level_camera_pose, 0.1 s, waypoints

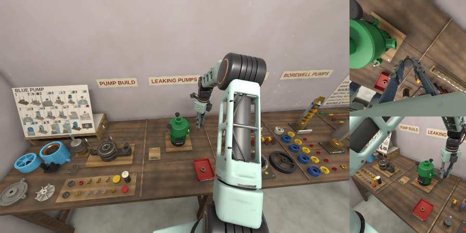R 156 626 640, 1 100 1, 59 -1 81, 27. Base. Camera 779, 0 66 75, 100 0 0
R539657410501600501559499581027 B500500500

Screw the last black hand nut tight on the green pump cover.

R537652409500600500536500593019
